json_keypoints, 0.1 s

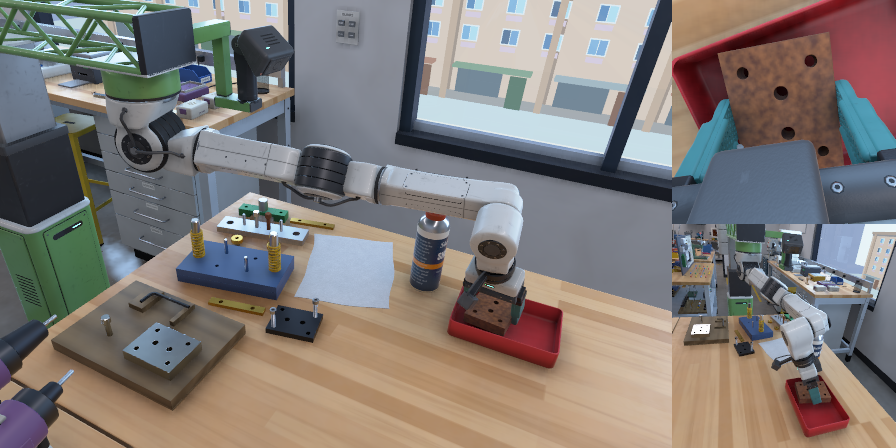R 1060 83 44, 13 34 -93, 98 -21 6, 80. Base. Camera 1034 -726 667, -31 80 -51, 92 39 4
{"arm": {"points": [1044.5, 41.9, 155.4, 1011.0, 93.1, 40.8, 1108.5, 72.2, 46.4]}, "base": [0.0, 0.0, 0.000]}

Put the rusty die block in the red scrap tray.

{"arm": {"points": [1044.1, 40.5, 153.7, 1015.6, 90.9, 39.4, 1103.4, 72.0, 44.6]}, "base": [0.2, 0.0, 0.000]}
